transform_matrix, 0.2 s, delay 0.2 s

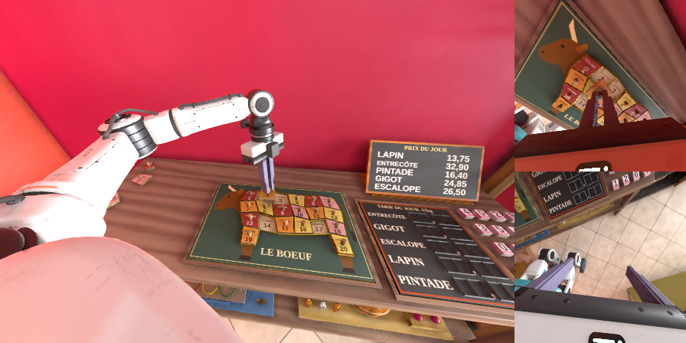R 335 -382 269, 0 0 -100, 0 -100 0, 128. L 492 264 82, -4 -17 -98, 99 -14 -2, 11. Base. Head 36 38. Camera 140 51 467, 64 46 -62, 59 -81 0
right matrix: 1.000 -0.001 0.001 0.335 -0.001 -1.000 -0.001 -0.382 0.001 0.001 -1.000 0.269; gripper: 0.128
left matrix: 0.138 0.990 -0.040 0.492 0.974 -0.143 -0.173 0.264 -0.177 -0.015 -0.984 0.082; gripper: 0.011
base: 0.000 0.000 0.000
head: 0.628 0.663

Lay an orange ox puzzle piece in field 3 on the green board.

right matrix: 1.000 -0.002 0.000 0.335 -0.002 -1.000 0.000 -0.382 0.000 0.000 -1.000 0.269
left matrix: 0.099 0.995 -0.022 0.528 0.980 -0.102 -0.173 0.231 -0.175 -0.004 -0.985 0.065; gripper: 0.000
head: 0.626 0.663
